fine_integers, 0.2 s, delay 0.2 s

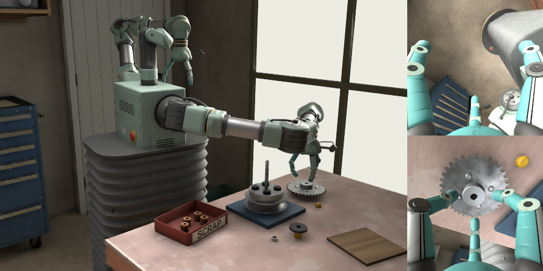R 521 -329 83, 0 -1 -100, -99 -12 0, 62, tips 0 -39 147, 34 20 146, -34 19 147. L 291 249 398, 0 0 -100, 0 -100 0, 142, tips 0 82 147, 71 -41 147, -71 -41 147. Base. Camera -576 -1396 636, 50 83 -26, 86 -51 0
52116,-32927,8339,23508,-20781,52,6233,0,-3933,14670,3399,1970,14643,-3366,1947,14652,29062,24890,39796,31406,9,-28,14210,0,8201,14657,7110,-4105,14653,-7109,-4103,14653,0,0,0

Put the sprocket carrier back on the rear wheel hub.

52398,-32796,4404,23593,-20671,40,6140,0,-3868,14685,3338,1936,14654,-3416,1921,14662,29057,24874,39796,31409,9,-27,14210,0,8201,14656,7110,-4105,14652,-7109,-4103,14653,9,17,1
